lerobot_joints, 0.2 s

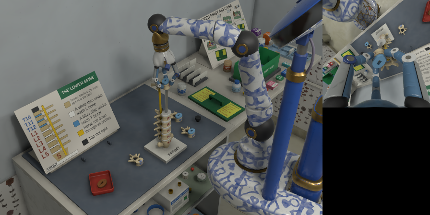R joints 14 12 25 82 -5 96 -1, 446 44 1177, -15 -3 -99, 96 22 -15, 33, tips 0 -14 146, 25 15 146, -26 14 146. Torso joints 521. Base. Camera -268 1214 2102, 43 -67 -61, -85 -53 -1
{"j1.pos": 13.5, "j2.pos": 12.2, "j3.pos": 25.2, "j4.pos": 81.6, "j5.pos": -5.4, "j6.pos": 96.1, "j7.pos": -1.4, "grip.pos": 23, "thumb_x.pos": 0.0, "thumb_y.pos": -14.5, "thumb_z.pos": 145.7, "index_x.pos": 25.4, "index_y.pos": 14.7, "index_z.pos": 146.3, "middle_x.pos": -26.5, "middle_y.pos": 14.2, "middle_z.pos": 146.3, "t1.pos": 521.3, "forward.pos": 0.0, "left.pos": 0.0, "turn_left.pos": 0.0}

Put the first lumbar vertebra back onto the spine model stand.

{"j1.pos": 13.8, "j2.pos": 11.2, "j3.pos": 25.1, "j4.pos": 83.7, "j5.pos": -5.1, "j6.pos": 93.7, "j7.pos": -1.6, "grip.pos": 13, "thumb_x.pos": 0.0, "thumb_y.pos": -7.5, "thumb_z.pos": 142.7, "index_x.pos": 14.8, "index_y.pos": 8.4, "index_z.pos": 142.4, "middle_x.pos": -15.2, "middle_y.pos": 8.8, "middle_z.pos": 142.4, "t1.pos": 521.3, "forward.pos": 0.1, "left.pos": 0.0, "turn_left.pos": 0.0}
